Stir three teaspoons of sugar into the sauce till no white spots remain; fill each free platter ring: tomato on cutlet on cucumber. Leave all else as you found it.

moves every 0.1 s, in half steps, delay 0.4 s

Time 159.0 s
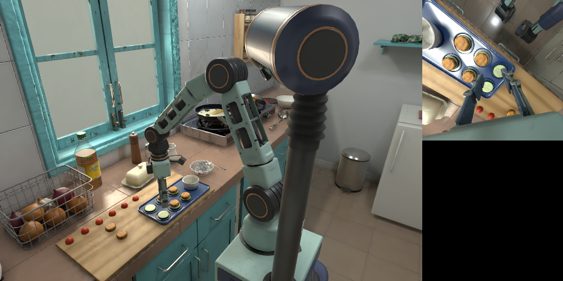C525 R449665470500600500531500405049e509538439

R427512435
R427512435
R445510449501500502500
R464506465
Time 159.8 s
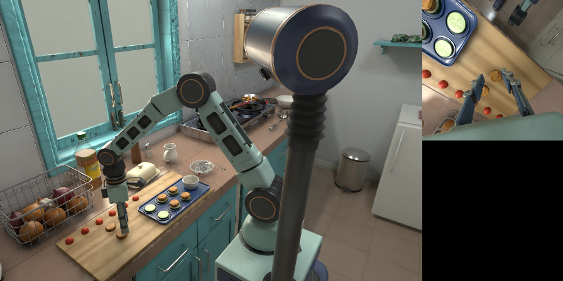C525 R420670442501600500531500405049e489546433

hold
R498514501
R496526501
R497530500
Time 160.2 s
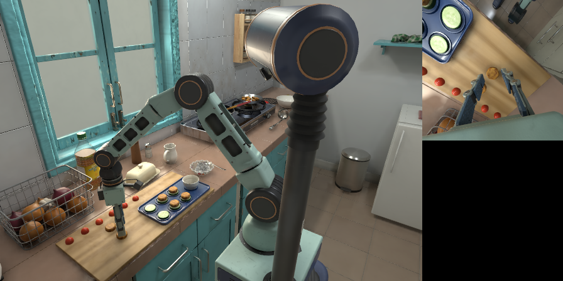C525 R418670440500600500531500405049e487547432

R499526498
R500516500
hold
hold
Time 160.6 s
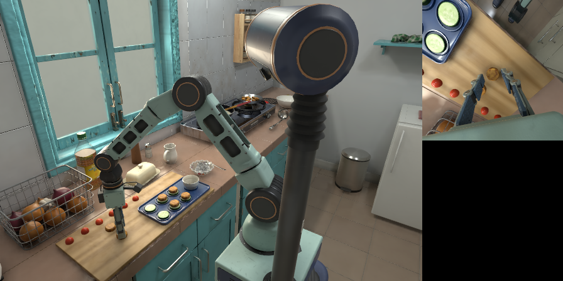C525 R418675440500600500531500405049e485549433

R500500500500500500489
R500500500
hold
hold
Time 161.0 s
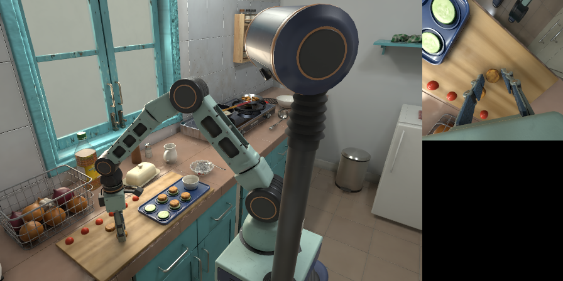C525 R418677440500600500531500405049e484550433

hold
hold
R500484500
R502468503
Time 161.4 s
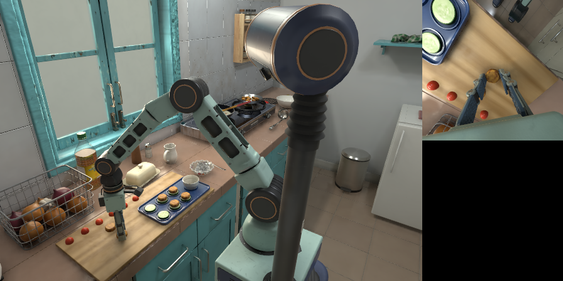C525 R418677440500600500531500405038e484550433

R510456520
R519456543
R530472565
R536492575
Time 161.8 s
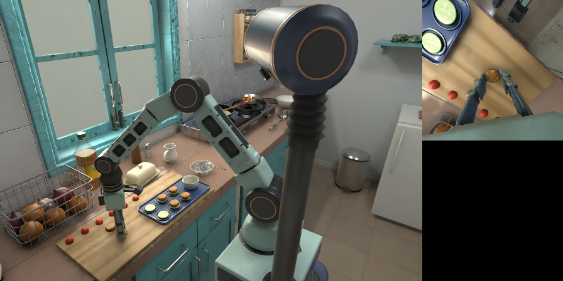C525 R418675441500600500531500405038e485550433

R540500580
R538502579
R531502562
R520502540
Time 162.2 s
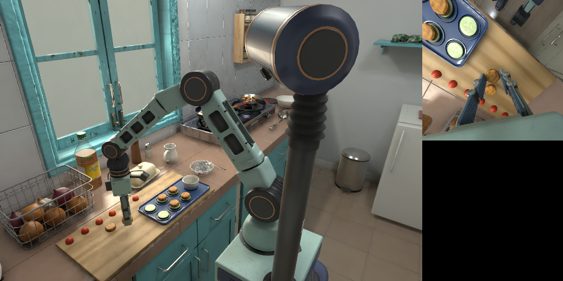C525 R423667451500600500531500405038e491546435

R509500518
hold
R500500500500500500500
hold
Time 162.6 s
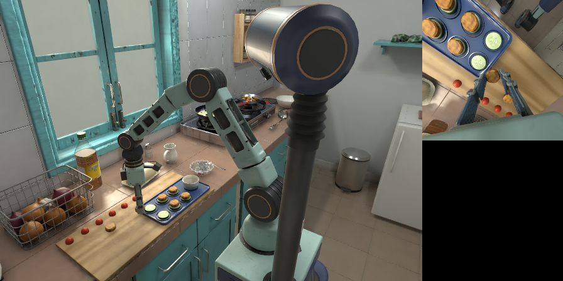C525 R430668466500600500531500405038e495545441

hold
R508502511
R518504524
R523506535
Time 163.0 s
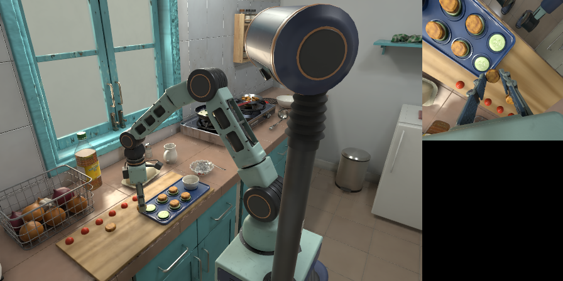C525 R430668468500600500531500405038e496545442

R523508535
R518512524
R510516513
R504516505
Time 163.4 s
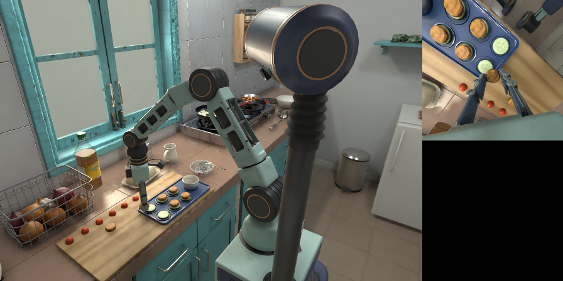C525 R433668471500600500531500405038e497545443

R501514502500500500505
R500508500
hold
hold
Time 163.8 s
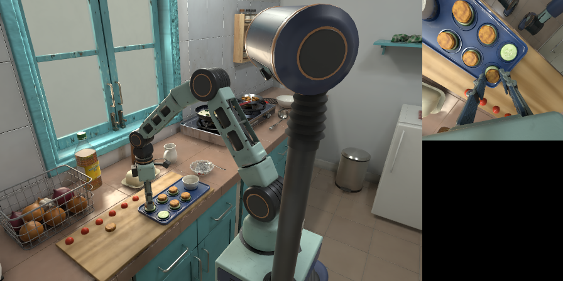C525 R436671476500600500531500405038e498546446

hold
hold
R499478498
R492458493500500500506
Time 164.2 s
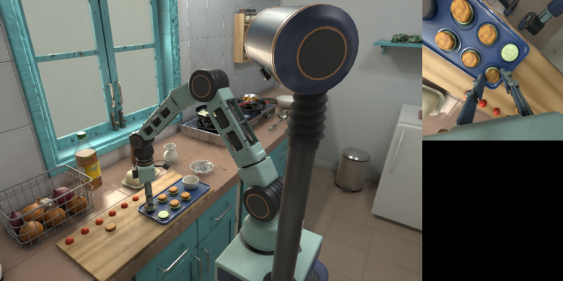C525 R436673476500600500531500405043e497547447

R467462472
R439482451
R421502437
R414514432e448530491
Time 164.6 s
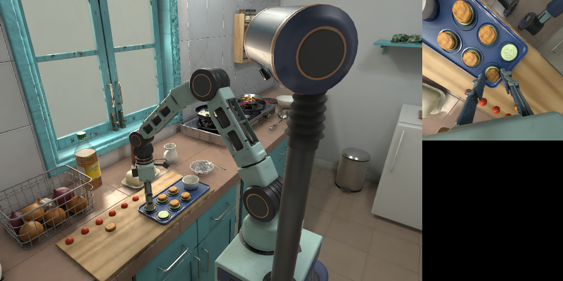C525 R436669476500600500531500405043e498546446

R413520430
R420518435
R434514444
R453510463
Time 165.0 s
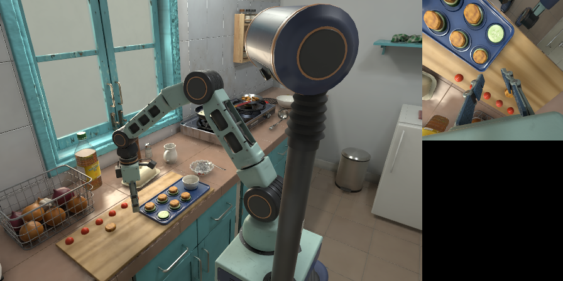C525 R422666464500600500531500405049e493547442

R476506481
hold
hold
hold
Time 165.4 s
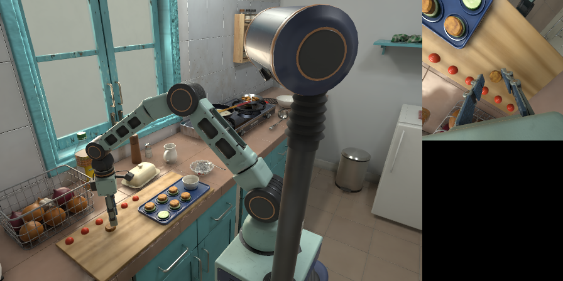C525 R406670451501600500531500405049e481555439

hold
R498512501
R498526501
R498532501
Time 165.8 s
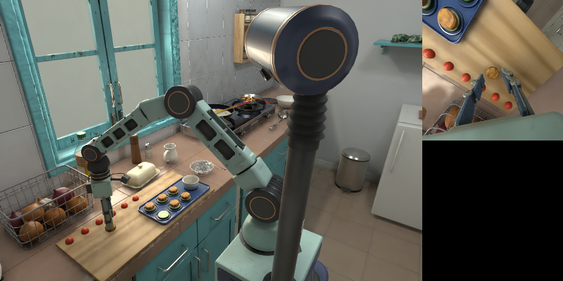C525 R405670450500600500531500405049e479556438

R499526498
R500516500
hold
hold
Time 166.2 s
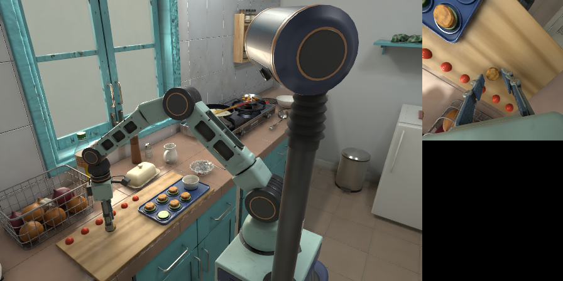C525 R404674450500600500531500405049e478557439

R500498500500500500488
hold
hold
hold
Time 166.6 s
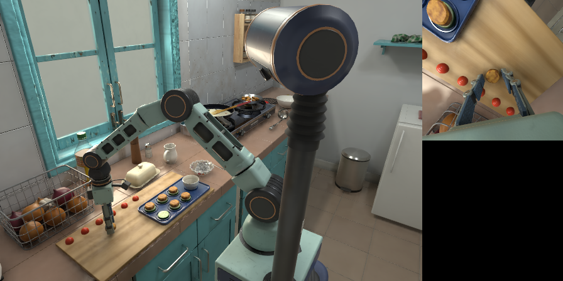C525 R404677450500600500531500405049e477559439

hold
hold
R500484500
R503466500
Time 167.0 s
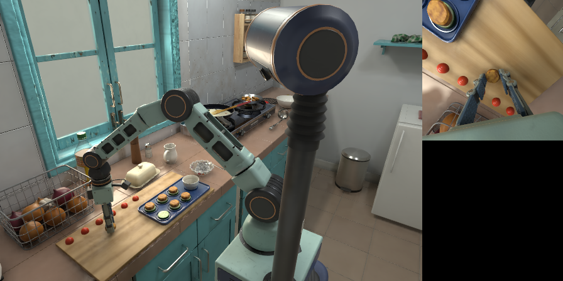C525 R404677450500600500531500405037e477559439

R524456505
R549456509
R571472512
R588490514
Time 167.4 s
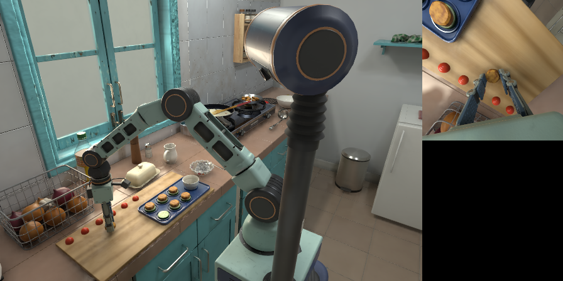C525 R404674450500600500531500405037e477558439

R595500517
R594502515
R592502516
R588500514
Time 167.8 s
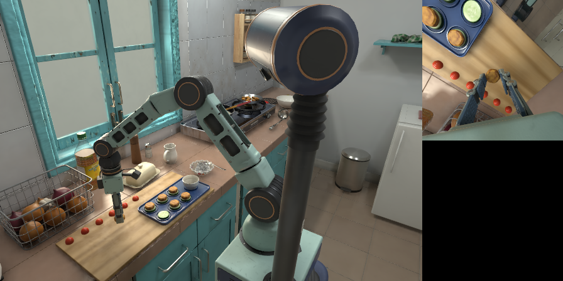C525 R416667452500600500531500405037e487550438

R568500512
R545500507
R522500503
R507500502
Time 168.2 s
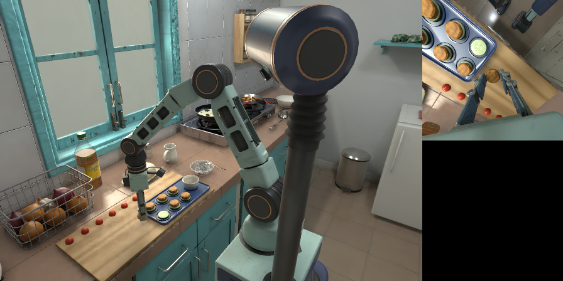C525 R436667456499600500531500405037e500542437

hold
hold
hold
R510502513
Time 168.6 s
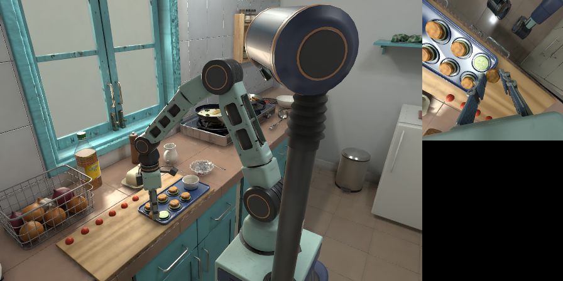C525 R445667457500600500531500405037e506538435

R517504527
R525506537
R526508538
R519512528
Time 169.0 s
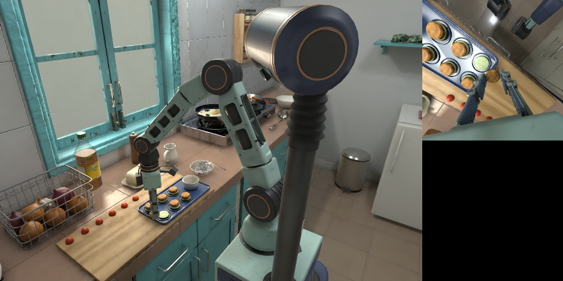C525 R445667458500600500532500405037e506538436

R509516516
R504518505
R501514502500500500506
R500506500
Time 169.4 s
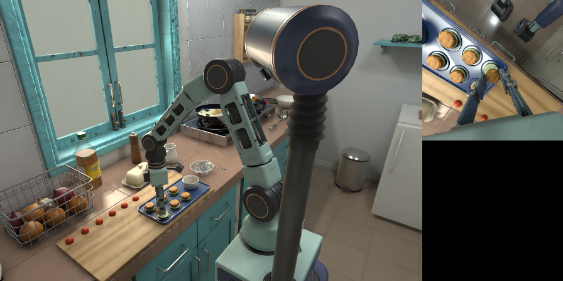C525 R450669466500600500531500405037e507538438

R500502500
hold
hold
hold
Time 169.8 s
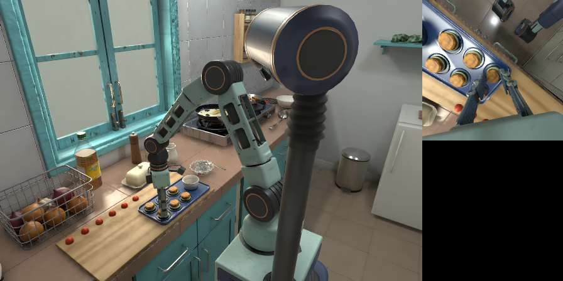C525 R451672467500600499532499405041e506540440

R500482500
R495464504500500500496
R475460521
R453472540
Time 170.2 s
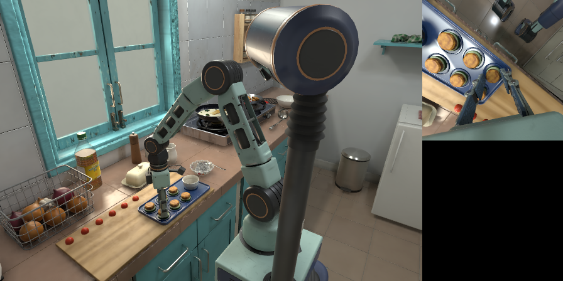C525 R451673467500600500531500405043e506540440

R438494554
R428508561
R425516563
R425516563
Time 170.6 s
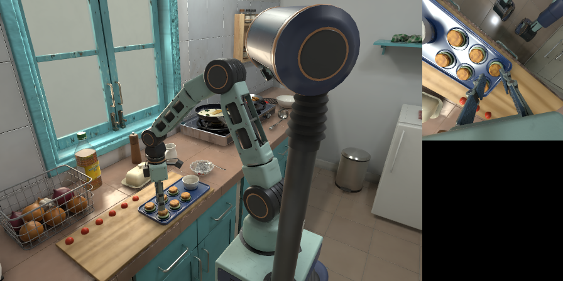C525 R447666470500600500531500405039e508539439

R425516563
R428516561
R444512549
R462508533
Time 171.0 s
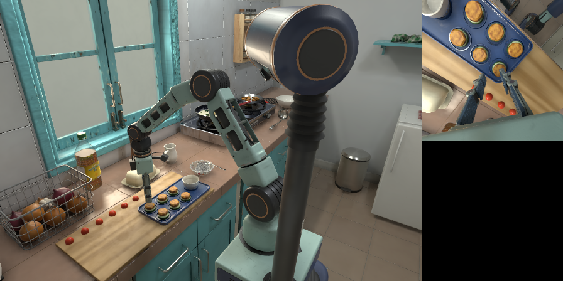C525 R432667483501600499531499405039e498547448

R482502516
R494500505
R500500500503500500500
hold
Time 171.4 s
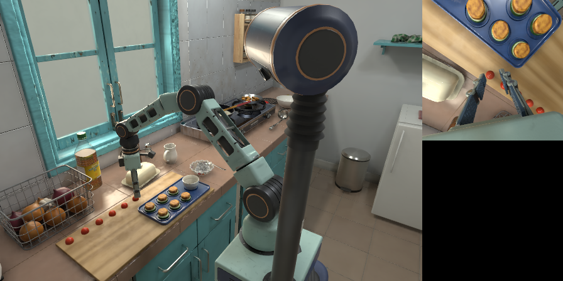C525 R418670494501600499531499405039e487560457

R499500498
hold
hold
hold
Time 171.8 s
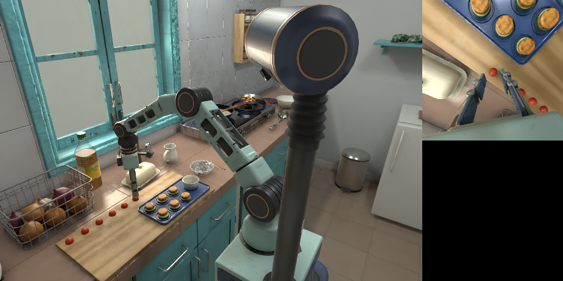C525 R416670495500600500531500405039e485562457

R500512500
R497524500
R497526500
R497520500
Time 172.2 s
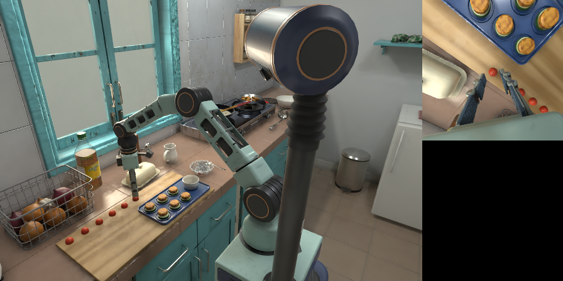C525 R416670495500600500531500405039e485562457

R502518499
R500518500
R500516500
R500512500
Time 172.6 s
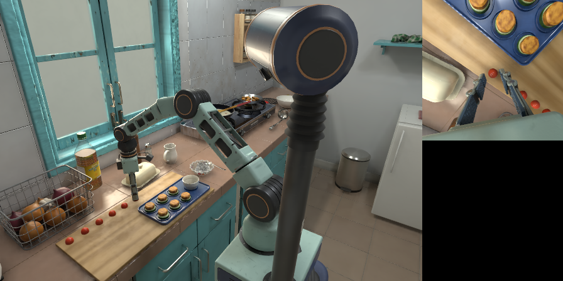C525 R416675495500600500531500405039e484564458

hold
hold
R500500500
R500498500500500500490
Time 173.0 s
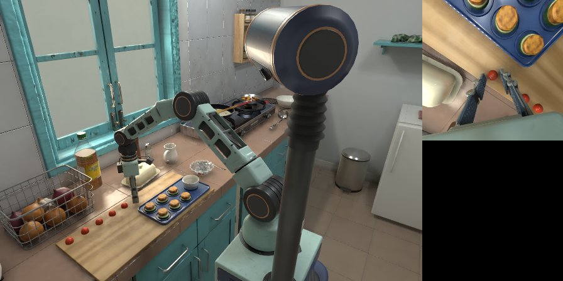C525 R416678495500600500531500405039e483566459

R500498500500500500490
R501498502500500500488
hold
hold
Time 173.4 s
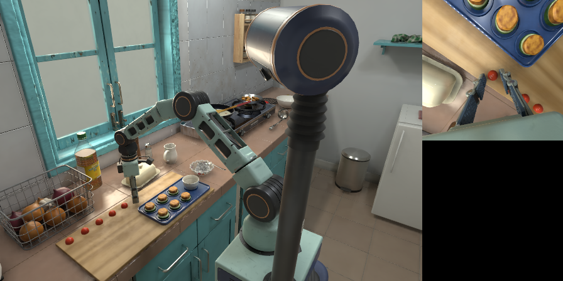C525 R416678495500600500531500405039e483566459

hold
hold
hold
R499482498
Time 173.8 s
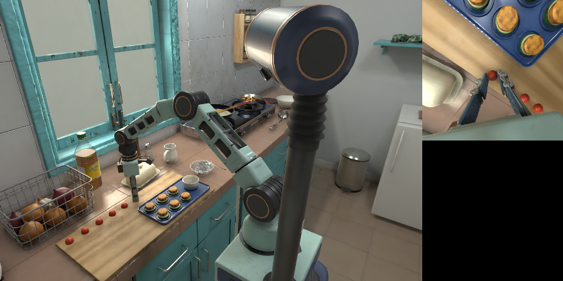C525 R416678495500600500531500405026e483565459

R499466498
R500458500
R501464502
R500478500
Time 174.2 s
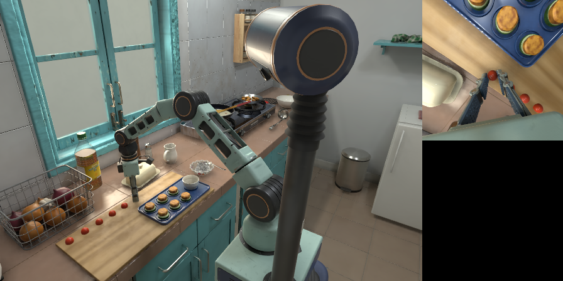C525 R416678495500600500531500405026e483565459

hold
hold
R500500500
hold
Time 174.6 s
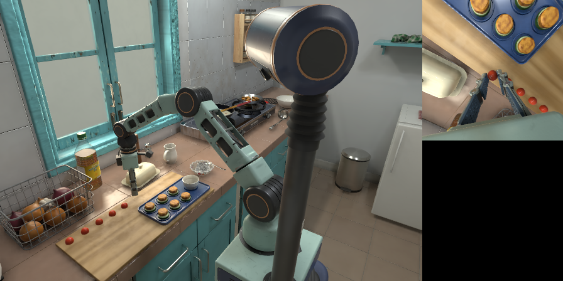C525 R416669495500600500531500405026e485562457

hold
R520498500
R544494499
R573488501
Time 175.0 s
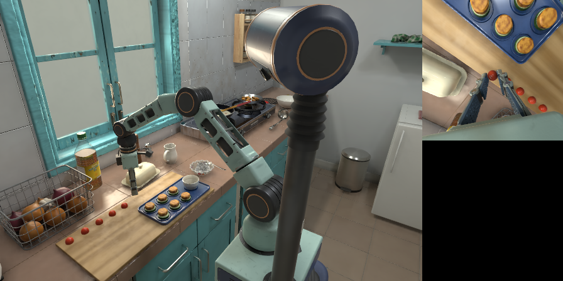C525 R416669495500600500531500405026e485562457

R594486500
R603486501
R600486500
R580488500
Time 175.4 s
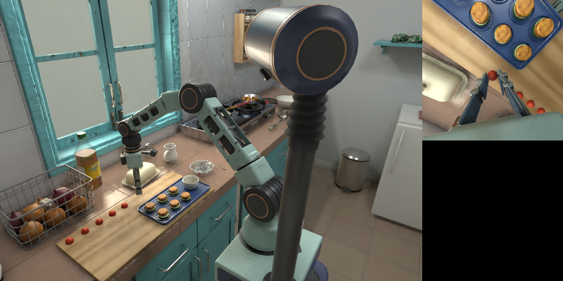C525 R422668495500600500531500405026e488559456

R554492499
R527498500
hold
R500500500
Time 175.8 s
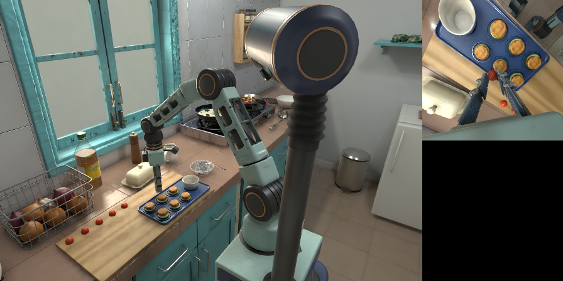C525 R444665496499600501531501405026e502548453

hold
hold
hold
R508502511
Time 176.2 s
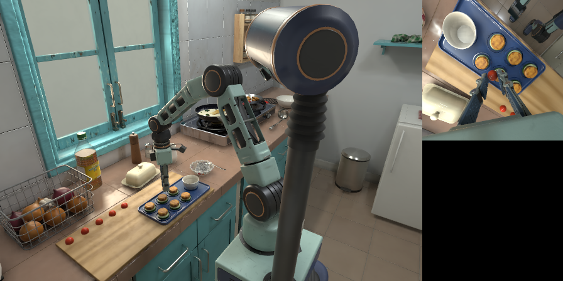C525 R449665496500600500531500405026e507545452

R519504526
R528506534
R529508536
R521512525
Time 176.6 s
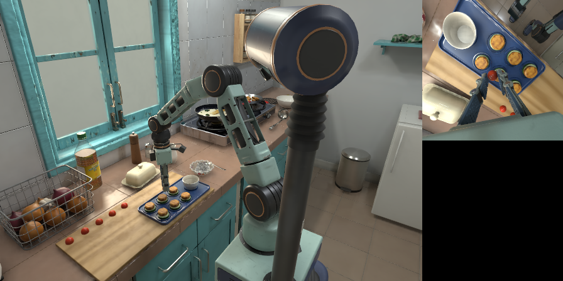C525 R449665496500600500531500405026e506545452

R511516512
R504518505
R501514502500500500507
R500508500
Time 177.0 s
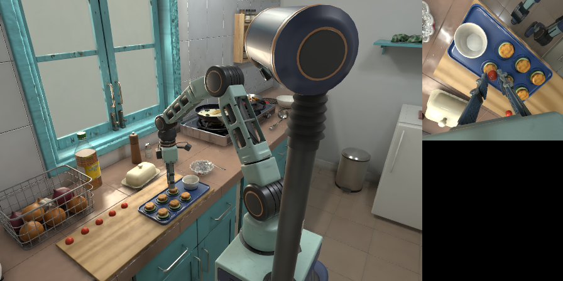C525 R455666503500600500531500405026e508546455

hold
hold
hold
hold
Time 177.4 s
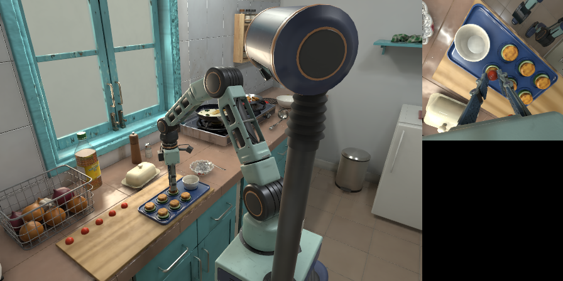C525 R456670504500600500531500405029e508547457

R499478498
R492458496500500500506
R462464483
R429482471
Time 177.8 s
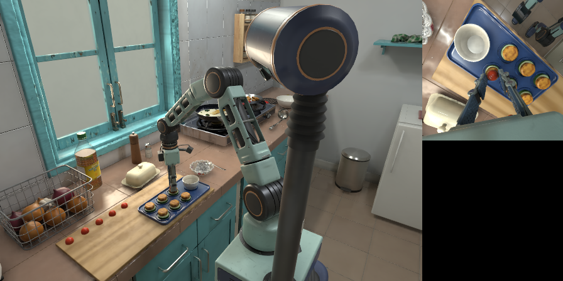C525 R456670504500600500531500405033e508547457

R405502463
R400514460
R398522456
R401522457
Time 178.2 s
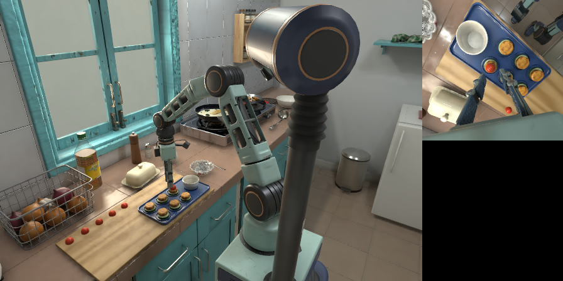C525 R450663501500600500531500405039e508546454

R402520458
R403518460
R422516468
R445512476
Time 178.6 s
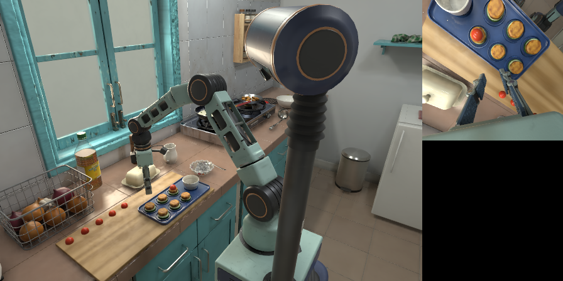C525 R429666492501600500531500405039e496552454

R472506489
hold
hold
hold
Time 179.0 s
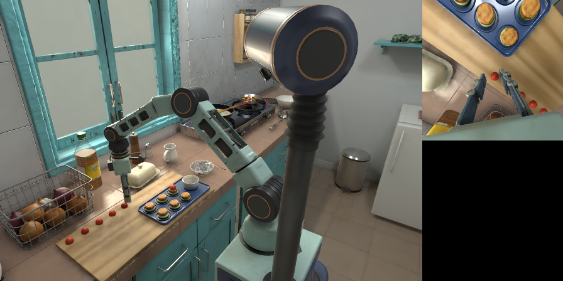C525 R410670484501600500531500405039e483561453

hold
R499510498
R499520498
R499526498
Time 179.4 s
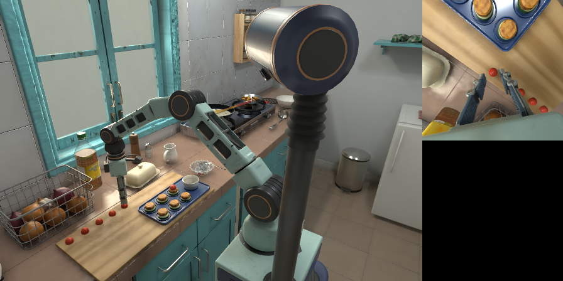C525 R408670483500600500531500405039e481563452

R500526500
R500524500
R500520500
hold
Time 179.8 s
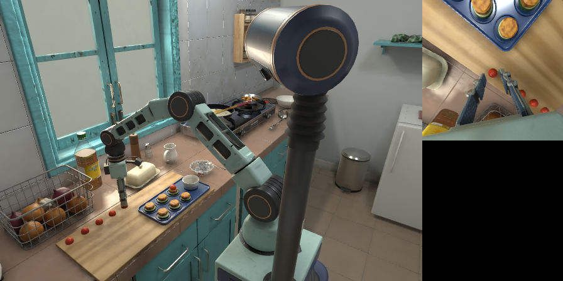C525 R408673483500600500531500405039e480564452

hold
hold
R500500500500500500487
hold
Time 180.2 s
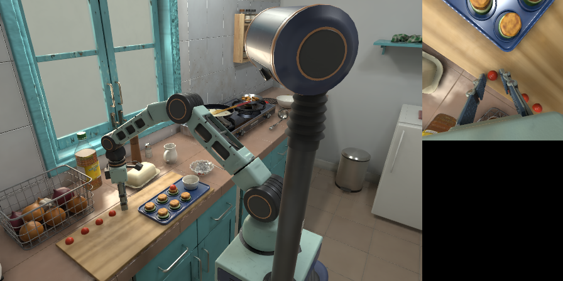C525 R407678483500600500531500405039e479566453

hold
hold
hold
hold
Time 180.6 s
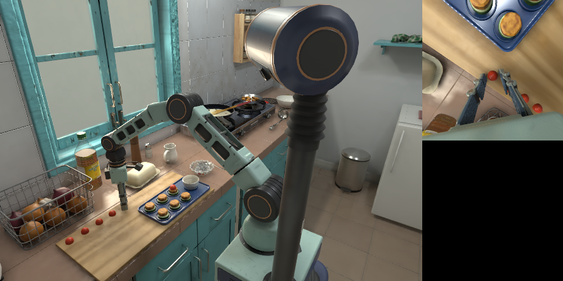C525 R407678483500600500531500405032e479566453

R500478500
R503456500
R517438502
R538438501
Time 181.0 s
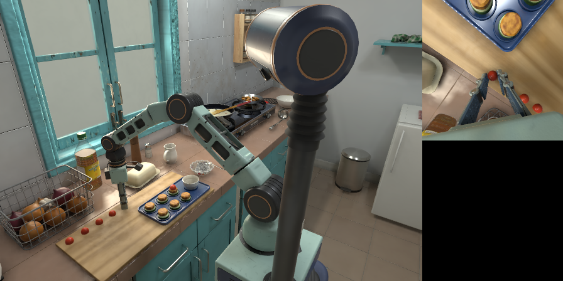C525 R407678483500600500531500405026e479566453

R568458502
R596486501
R607500503
R607500503
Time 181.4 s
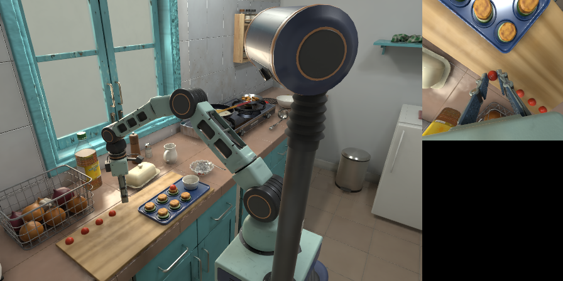C525 R410668483500600500531500405026e482562452

R608500505
R608500505
R607500503
R603500501
